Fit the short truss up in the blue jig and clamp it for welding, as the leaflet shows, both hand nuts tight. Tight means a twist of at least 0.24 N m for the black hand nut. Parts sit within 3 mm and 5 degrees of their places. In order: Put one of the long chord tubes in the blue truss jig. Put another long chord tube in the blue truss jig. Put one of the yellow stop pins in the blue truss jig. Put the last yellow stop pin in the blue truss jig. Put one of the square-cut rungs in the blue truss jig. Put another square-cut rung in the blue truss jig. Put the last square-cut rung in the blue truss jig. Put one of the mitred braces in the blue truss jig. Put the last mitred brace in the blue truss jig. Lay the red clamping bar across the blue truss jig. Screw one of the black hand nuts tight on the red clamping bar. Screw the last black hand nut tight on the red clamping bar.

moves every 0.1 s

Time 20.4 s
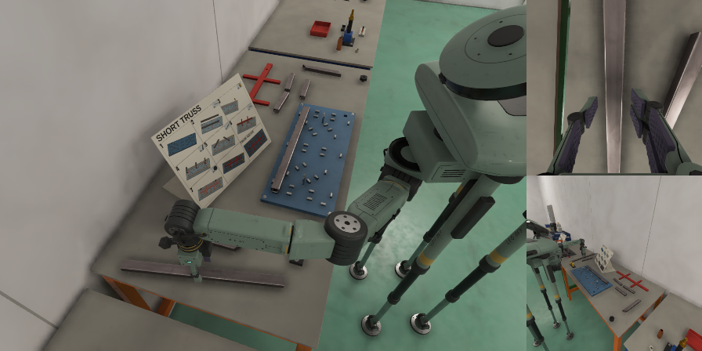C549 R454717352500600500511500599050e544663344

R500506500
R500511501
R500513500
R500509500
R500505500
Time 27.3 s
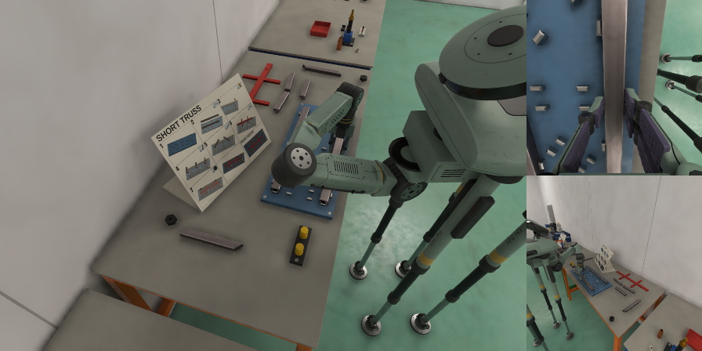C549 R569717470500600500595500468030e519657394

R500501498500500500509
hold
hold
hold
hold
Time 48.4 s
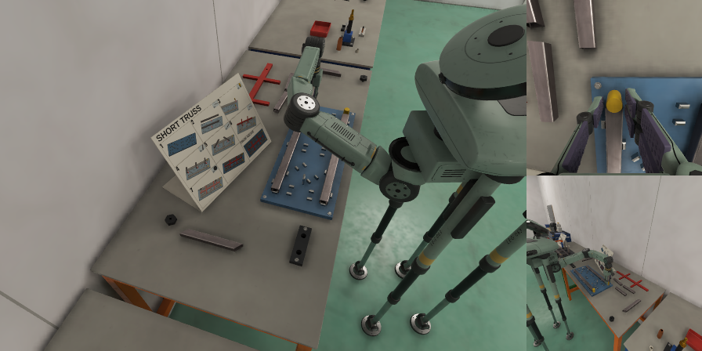C549 R548715543500600500595500468033e529662455

R500490500
R499480501500500500512
R496476504500499500500
R493478508
R491489511500499500500
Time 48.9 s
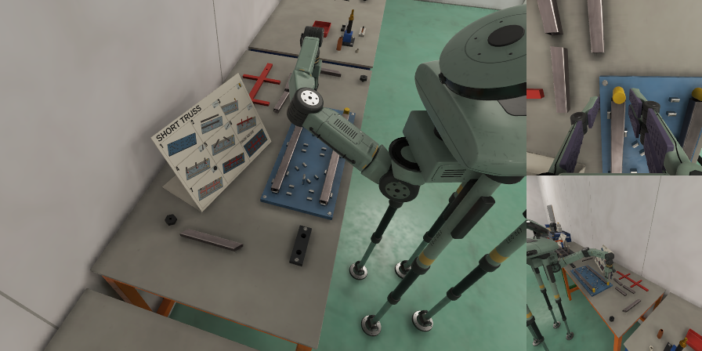C549 R546705546500600500595500469045e532658456

R491501511500499500500
R494505507
hold
hold
hold
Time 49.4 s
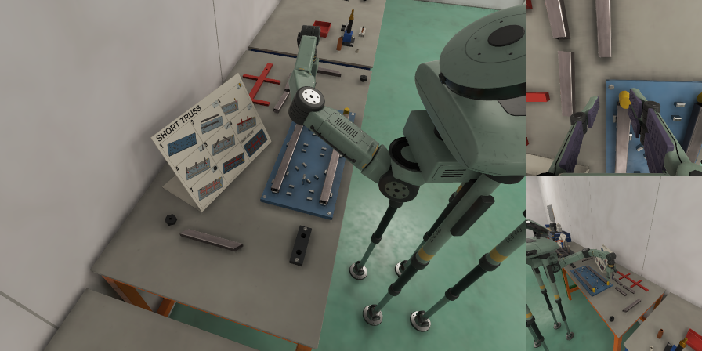C549 R544707548500600500595500470045e533659459

hold
B499495500
B497488501
B495480501
B494473501
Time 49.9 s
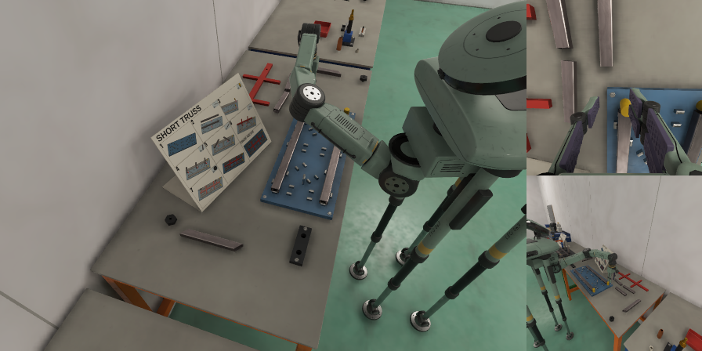C549 R545707552500600500595500470045e534659463

B493467502
B492464502
B491463502
B491463502
B492466502
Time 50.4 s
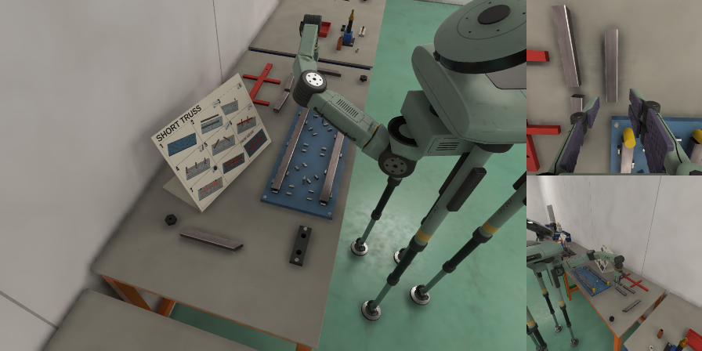C549 R548707573500600500596500471045e538659482

R499500500500499500500 B494470502
B495476502
B496483501
B498492500
hold
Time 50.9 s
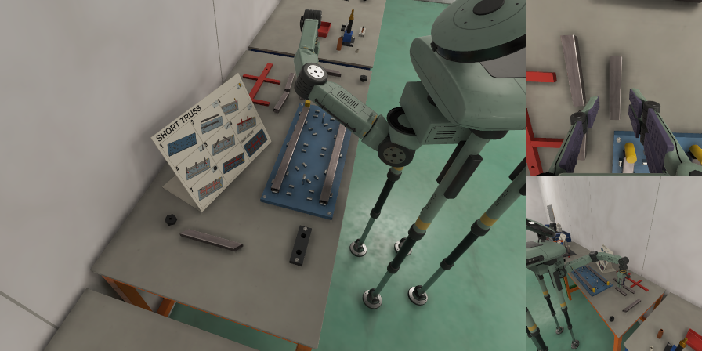C549 R550707582500600500596500472045e540659493

R500500499
hold
hold
R500500500
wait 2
R501510500
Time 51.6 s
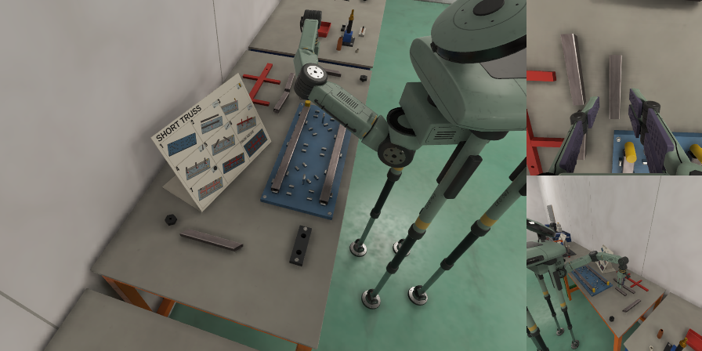C549 R549707582500600500596500472045e540659493

R502520501
R501523501
R501520500
R501512500
hold
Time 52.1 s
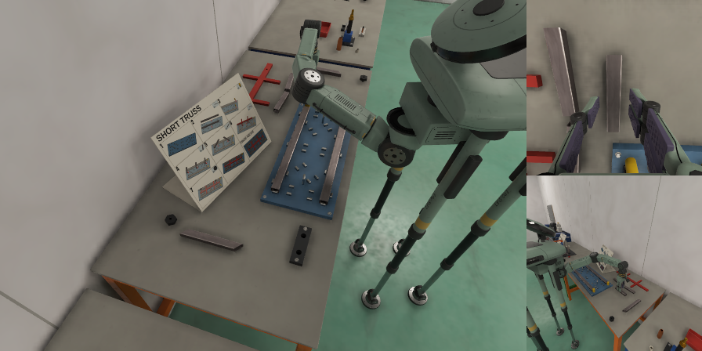C549 R550716582500600500596500472045e538663493

R500500500
hold
R500501500
R500509500
R499517499500501500500
R499518499
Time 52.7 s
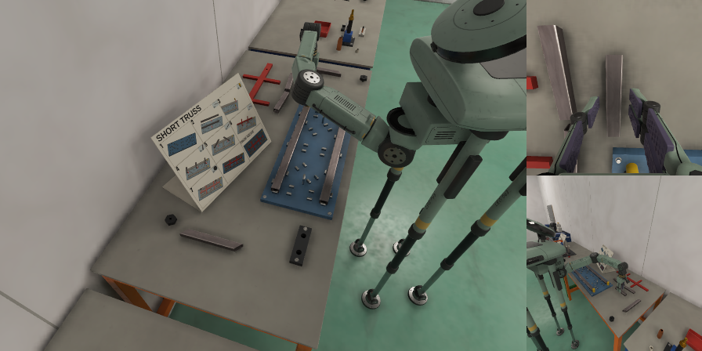C549 R550720582500600500596500472045e538665492

R500514500
R501508500
R500503500
hold
hold
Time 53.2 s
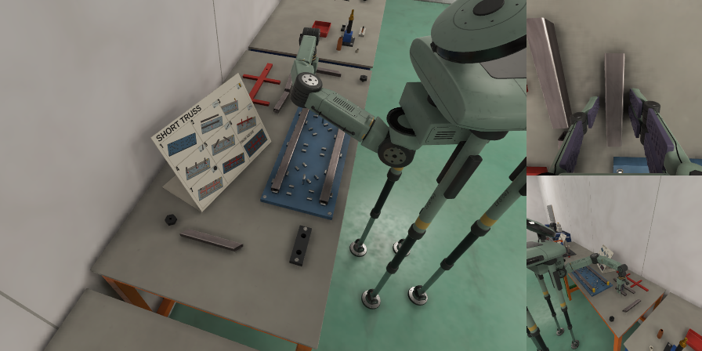C549 R550724582500600500596500471045e537667492

R500500500500500500470
hold
hold
hold
hold
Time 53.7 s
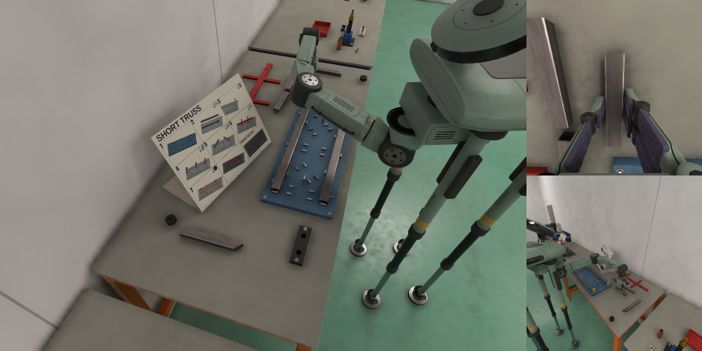C549 R550724582500600500596500471026e537667492

hold
hold
hold
R500486500
R500471499500499500500
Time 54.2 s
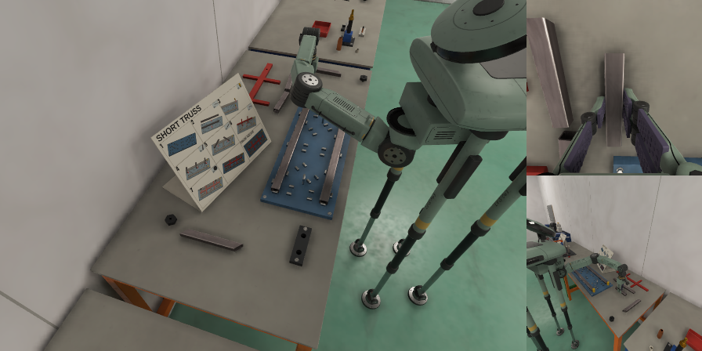C549 R550723582500600500596500471025e537666492

R502458495500496500500
R504454488499490500500
R507458476499480500500
R510469465498471500500
R512481460498467500500
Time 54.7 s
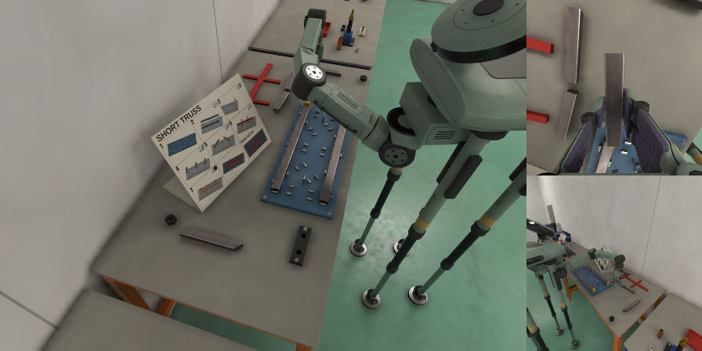C549 R552703574500600500600500493025e537654484

R513489458498465499500
R513496458498465498500e487497468
R513499458497464498500e486504468
R512501458497465498500e487507469
R513503457498464499500e489504466
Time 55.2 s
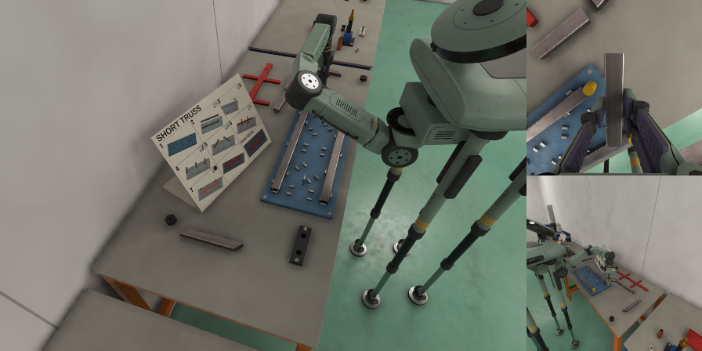C549 R560699549503600497579499562025e530651466

R513507458498465498500e492500464
R512513460498466498500e490508464
R510520467499471498500e491513471
R507526476499479498500e493512478
R505526487499489499500
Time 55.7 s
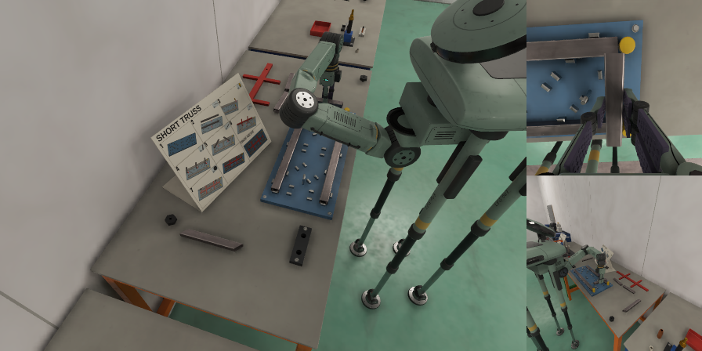C549 R565706531506600498537499593025e526654449

R502520496
R500511499
R500503500
hold
hold
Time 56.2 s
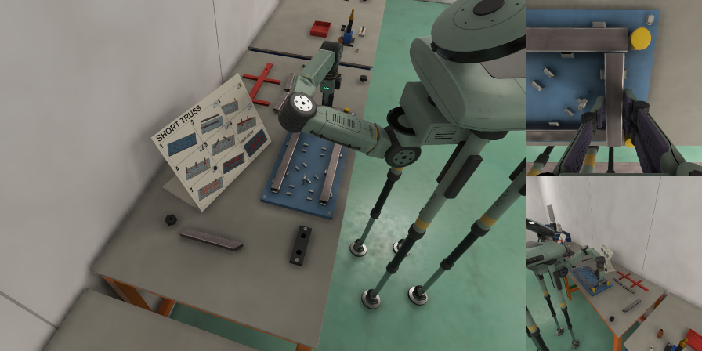C549 R566713529506600498532500595025e525656448

R500503499
R500507499
R499507500
R498504501
R499504500501500501500
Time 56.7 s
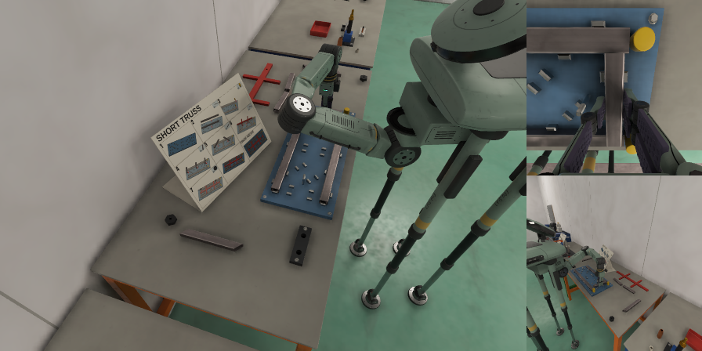C549 R566716529506600498532500595025e525657448

R500505500501500502500
R501507499501500504500
R501508499501500504500
R501507500501500503500
R501506500
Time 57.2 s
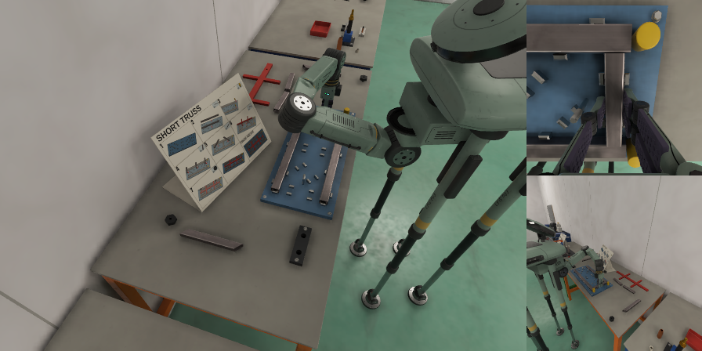C549 R566720529501600500532500595025e525657448

hold
R500501500
R500501500500500500500
hold
R500501500500500500510
R500501500500500500509
hold
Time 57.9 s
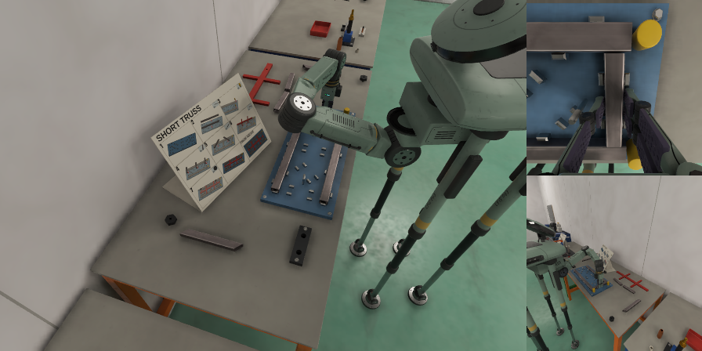C549 R566721529500600500532500595031e525657448

hold
hold
hold
R499488500
R498476503500501500511
R493474516500510500500
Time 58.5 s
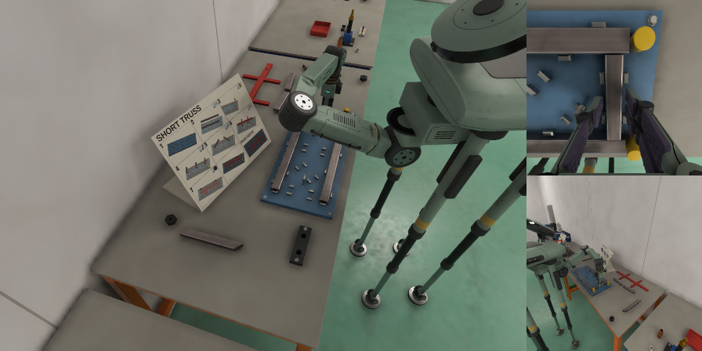C549 R566715529500600500532500595034e526655448

R486480530500519500500
R480487540500525500500
R479494543500528500500
R478498545500529501500
R477500545501529501500e505515538
